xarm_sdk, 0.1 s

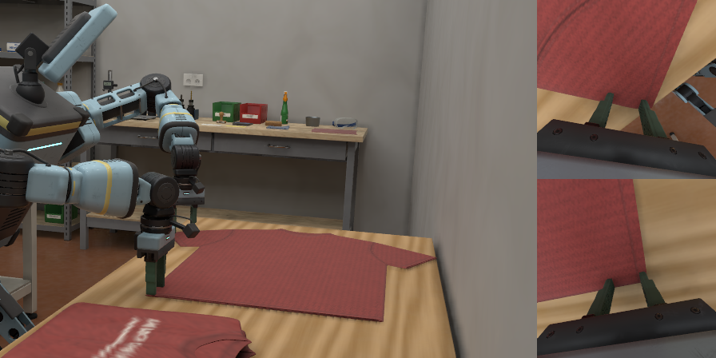R 562 -240 14, 0 0 -100, 2 -100 0, 45. L 458 275 14, 1 0 -100, -84 -55 0, 45. Base. Camera 1048 -1601 492, -18 97 -16, 98 19 5
right.set_servo_cartesian([562.0, -239.9, 14.3, -179.9, 0.1, 0.9])
right.set_gripper_position(345)
left.set_servo_cartesian([458.2, 274.9, 14.3, -179.9, -0.4, -56.8])
left.set_gripper_position(348)
base.move(0.0, 0.0, 0.0)

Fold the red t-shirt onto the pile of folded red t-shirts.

right.set_servo_cartesian([562.0, -240.0, 10.4, -179.6, 0.3, 1.0])
left.set_servo_cartesian([458.2, 274.9, 11.3, -179.9, -0.4, -56.8])
base.move(0.3, 0.0, 0.0)
